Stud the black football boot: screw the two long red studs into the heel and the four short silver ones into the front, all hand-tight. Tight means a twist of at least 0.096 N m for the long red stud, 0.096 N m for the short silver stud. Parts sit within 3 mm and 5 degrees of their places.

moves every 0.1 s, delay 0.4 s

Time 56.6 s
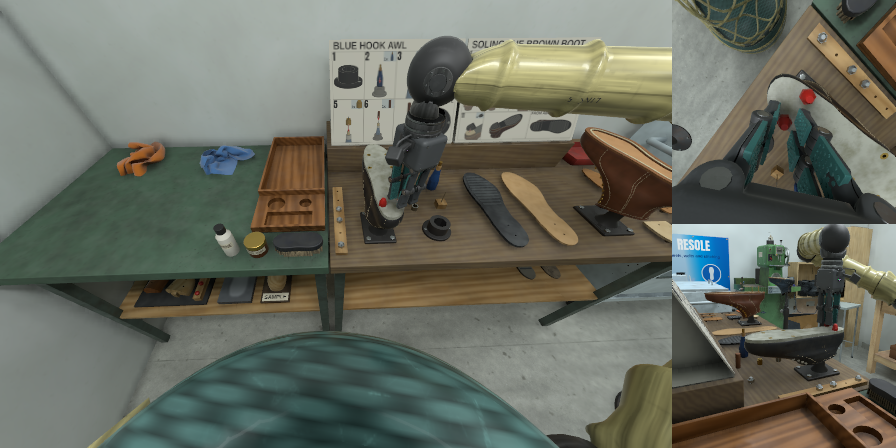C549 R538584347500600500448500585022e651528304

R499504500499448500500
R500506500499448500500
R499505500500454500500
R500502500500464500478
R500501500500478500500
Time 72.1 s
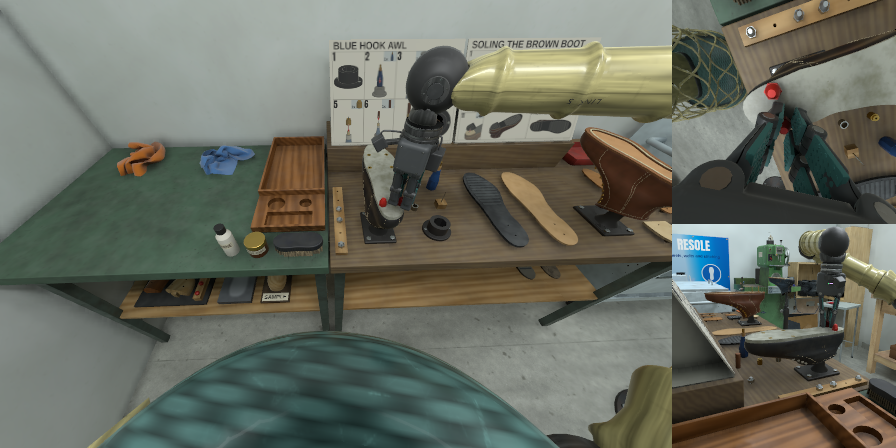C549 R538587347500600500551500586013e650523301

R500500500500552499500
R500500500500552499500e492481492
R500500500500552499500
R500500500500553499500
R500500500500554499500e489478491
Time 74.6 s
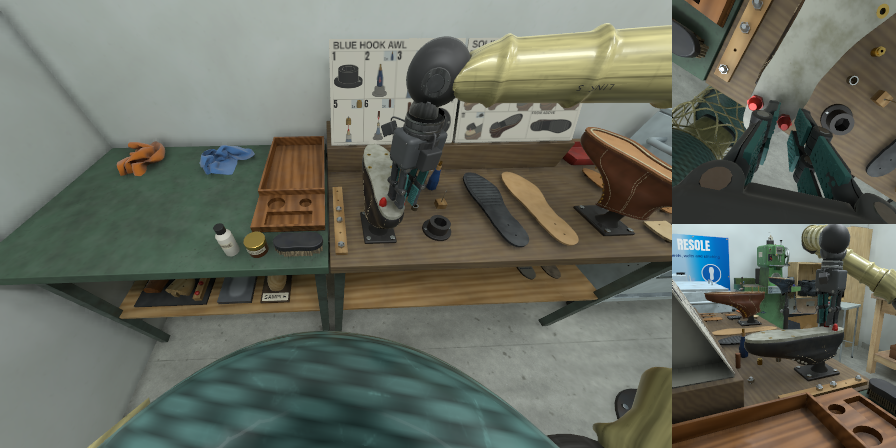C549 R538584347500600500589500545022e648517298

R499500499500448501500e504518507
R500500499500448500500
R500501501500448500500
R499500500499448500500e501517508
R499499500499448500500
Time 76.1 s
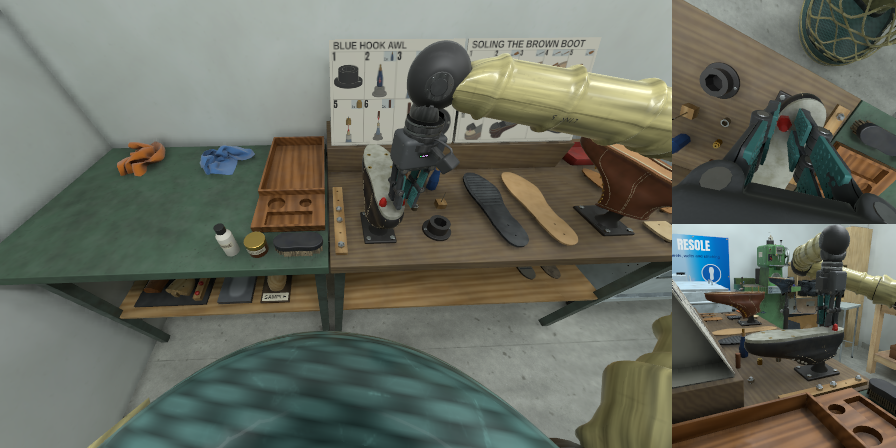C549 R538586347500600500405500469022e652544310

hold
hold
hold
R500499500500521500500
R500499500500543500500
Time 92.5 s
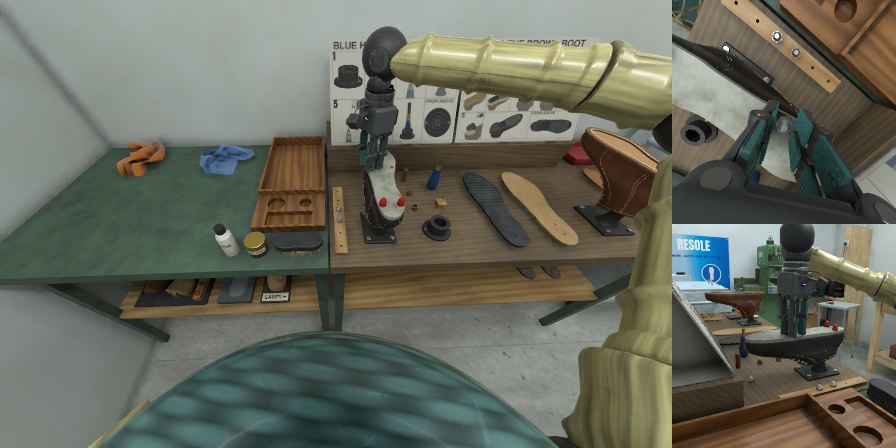C549 R524586383500600500453500588025e630533326

R499500500500448500500e500514505
R500501500500449500500
R500500500500457500500
R500500499500467500475
R499499500500481499500
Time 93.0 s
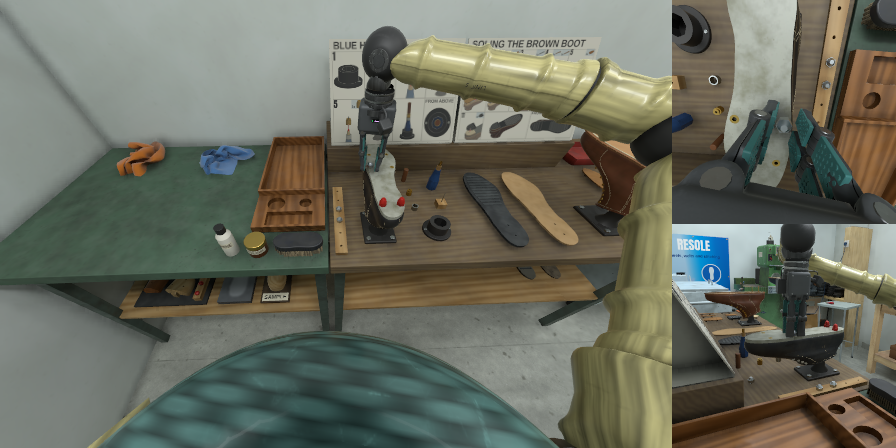C549 R524586383500600500402500518025e631541329

hold
R500500500
hold
hold
R500500500500522500500e500498499
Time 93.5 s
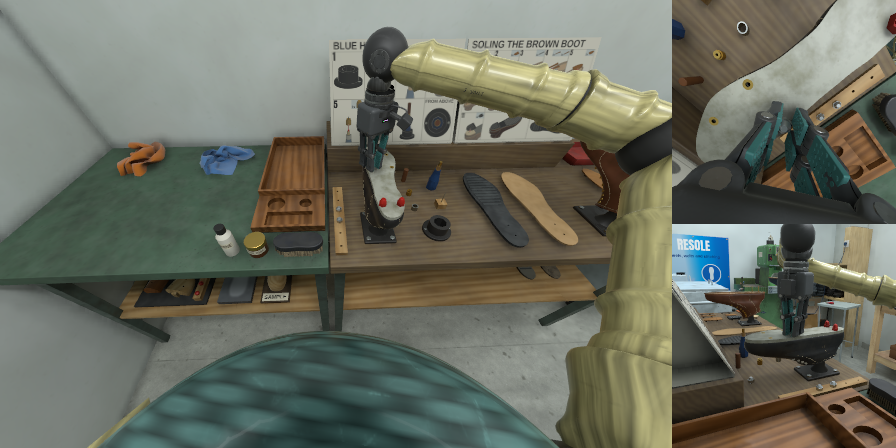C549 R524586383500600500419500442014e631546330

R500500500500544500500
R500500500500552500500
R500500500500552500500e501489496
R500500500500552500500
R500500500500552500500
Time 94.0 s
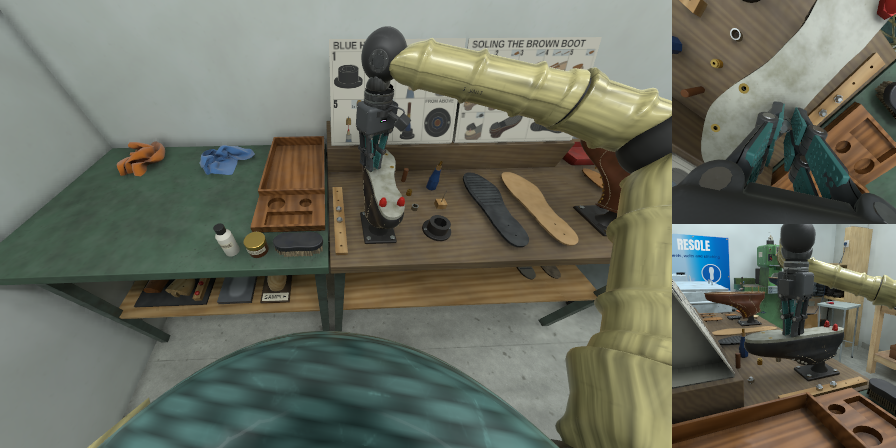C549 R524586383500600500408500461013e631545330

R500500500501552500500e499488496
R500500500500552500500
R500500500500552500500
R500500500500552499500
R500500500500553499500e498486495
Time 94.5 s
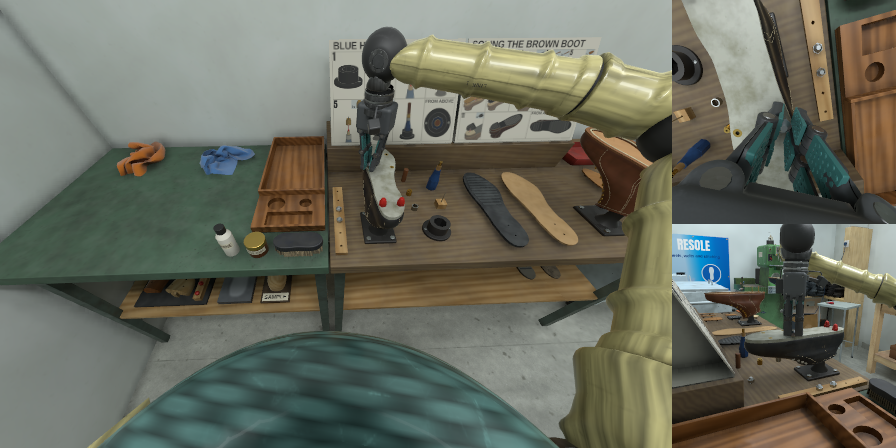C549 R524586383500600500412500548013e630538328

R500500500500553499500
R500500500500552499500
R500500500500552499500
R500500500500552499500e496484495
R500500500500552499500
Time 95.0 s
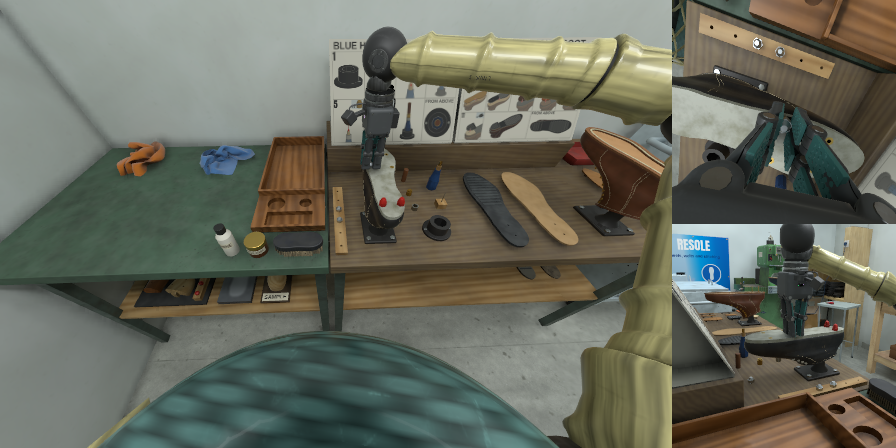C549 R524586383500600500503500600013e630530325

R500500500500552499500
R500500500500552499500e494483494
R500500500500552499500
R500500500500552499500
R500500500500552499500
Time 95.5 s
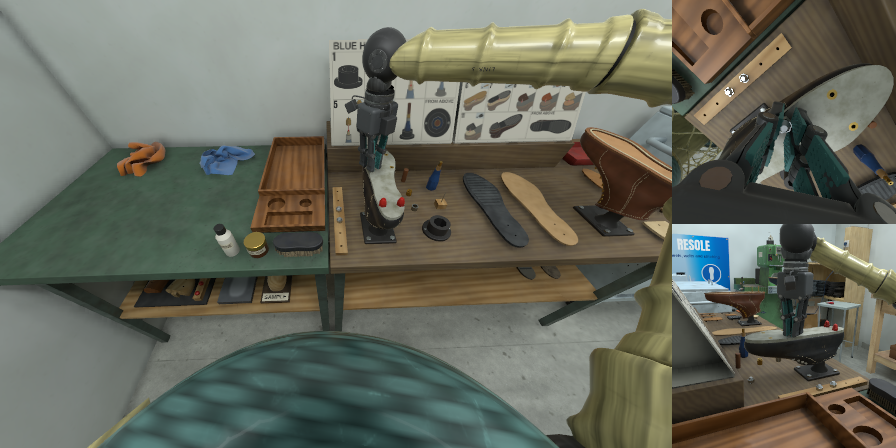C549 R524587383500600500585500552013e628522322

R500500500500552499500
R500500500500552499500e490480492
R500500500500553499500
R500500500500553499500
R500500500500545499500
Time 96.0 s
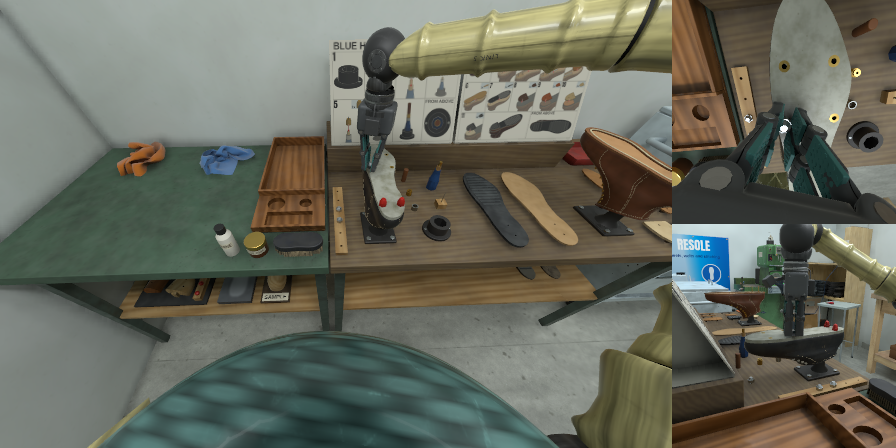C549 R524587384500600500590500456013e624511318

R500500500500534499514e491486494
R500500500500519499512
hold
hold
R499499500500497500500
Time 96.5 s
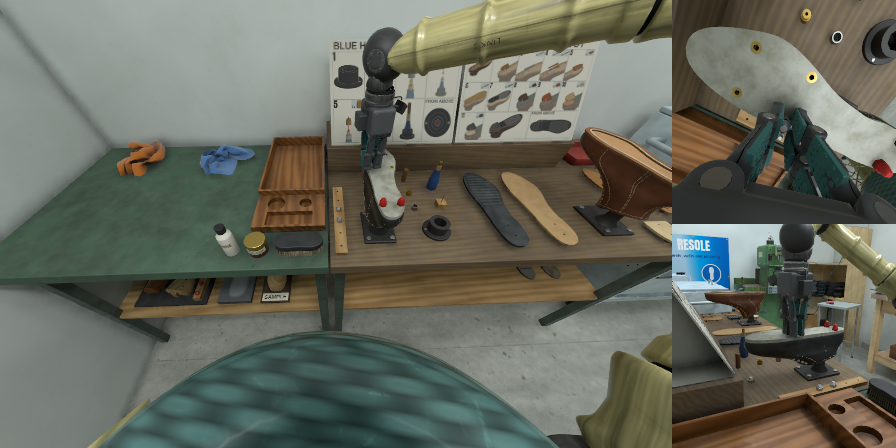C549 R524586384500600500520500402013e618499313

R499500500500479500500
R500500500500458500500
R501500500499447500500
R500500500499445500500
R499500500500446500500
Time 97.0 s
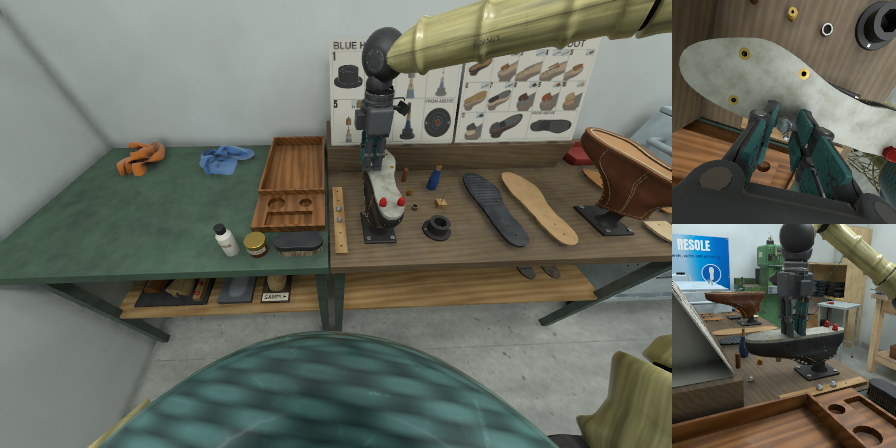C549 R523586383500600500515500401025e616498313

R499500500500448501500e512524509
R500500500500448501500
R500501500500448500500
R499500499500448500500
R499500499500448500500
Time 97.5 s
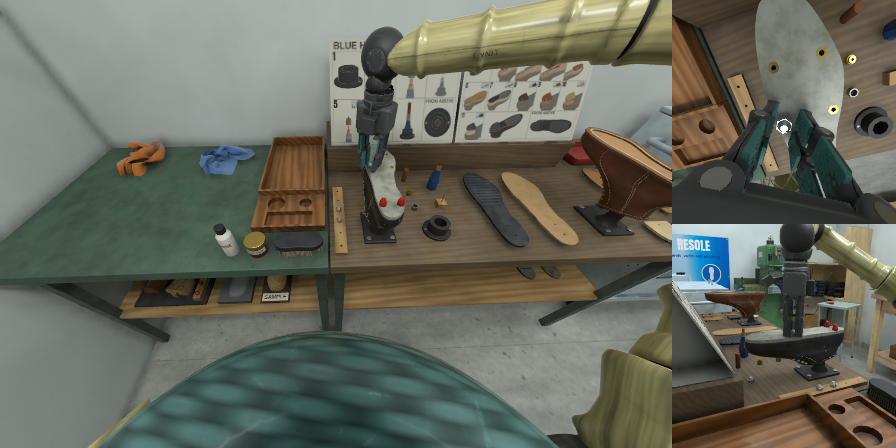C549 R523586383500600500591500458025e622508317

R501500500500448500500e506520508
R500501500500448500500
R499501500500448500500
R499500500499448500500
R500500500499448500500e503518506
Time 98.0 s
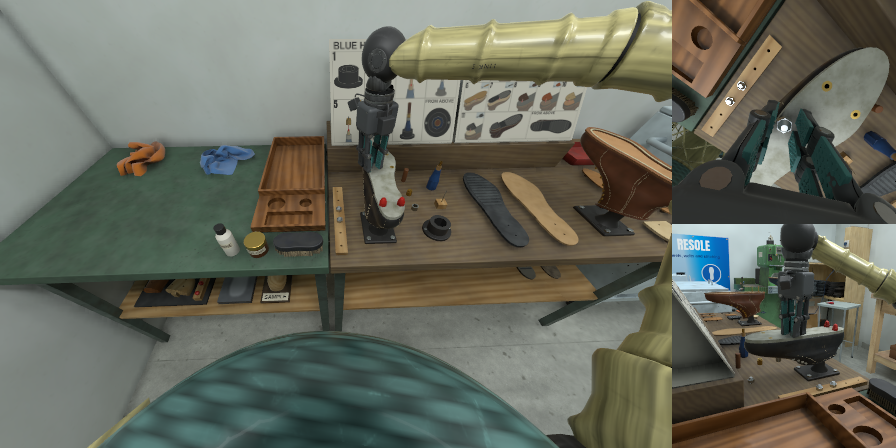C549 R524586383500600500584500554025e627519321

R500500500500448500500
R500500500500448500500
R499499500500448500500
R499500500500448500500e502516506
R500500500500448500500
